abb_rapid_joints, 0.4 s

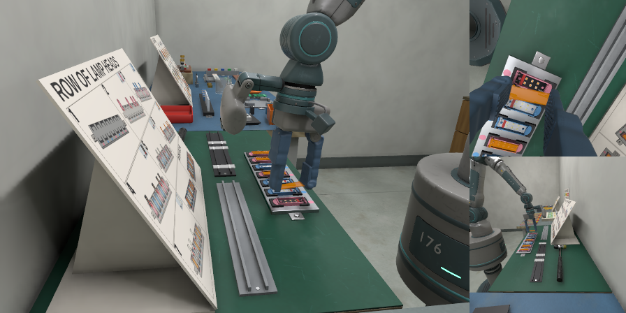R joints 16 20 123 2 30 80, 477 -124 49, 12 -2 -99, 98 -13 12, 48. Torso joints 76. Base. Camera 783 357 310, -39 -85 -35, -91 40 2
MoveAbsJ [16.0,19.7,123.1,1.9,30.2,79.9], vmax, fine, tool0;
g_MoveTo 48.3;
Set_torso [76.3];
Set_base [0.0,0.0,0.0];

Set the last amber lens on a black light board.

MoveAbsJ [15.1,21.6,124.1,0.8,27.2,89.6], vmax, fine, tool0;
g_MoveTo 46.4;
Set_base [0.0,-0.2,0.0];
